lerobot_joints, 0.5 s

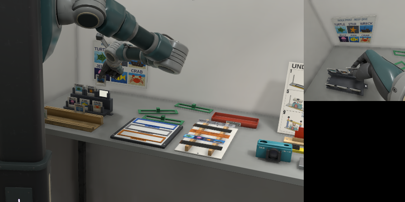R joints 41 50 -59 98 26 -43 102, 625 -150 159, 29 58 -76, 87 -49 -5, 0, tips 15 40 124, 17 53 126, 6 45 63, -10 42 56, -22 41 51. Torso joints 815. Base. Camera -1188 -323 651, 95 -2 -31, -1 -100 4
{"j1.pos": 40.6, "j2.pos": 49.8, "j3.pos": -59.2, "j4.pos": 98.0, "j5.pos": 26.2, "j6.pos": -43.0, "j7.pos": 101.6, "grip.pos": 0, "thumb_x.pos": 15.1, "thumb_y.pos": 40.0, "thumb_z.pos": 124.0, "index_x.pos": 16.9, "index_y.pos": 52.6, "index_z.pos": 125.6, "middle_x.pos": 6.5, "middle_y.pos": 45.0, "middle_z.pos": 62.8, "ring_x.pos": -9.7, "ring_y.pos": 42.3, "ring_z.pos": 56.2, "little_x.pos": -21.9, "little_y.pos": 41.4, "little_z.pos": 51.3, "t1.pos": 814.9, "forward.pos": 0.0, "left.pos": 0.0, "turn_left.pos": 0.0}

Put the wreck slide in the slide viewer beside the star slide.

{"j1.pos": 40.0, "j2.pos": 49.8, "j3.pos": -59.2, "j4.pos": 95.1, "j5.pos": 26.7, "j6.pos": -40.0, "j7.pos": 100.3, "grip.pos": 0, "thumb_x.pos": 16.2, "thumb_y.pos": 51.3, "thumb_z.pos": 119.8, "index_x.pos": 18.7, "index_y.pos": 40.5, "index_z.pos": 121.0, "middle_x.pos": 6.5, "middle_y.pos": 45.0, "middle_z.pos": 62.7, "ring_x.pos": -9.8, "ring_y.pos": 42.1, "ring_z.pos": 56.3, "little_x.pos": -21.4, "little_y.pos": 41.0, "little_z.pos": 51.6, "t1.pos": 814.9, "forward.pos": 0.0, "left.pos": 0.0, "turn_left.pos": 0.0}
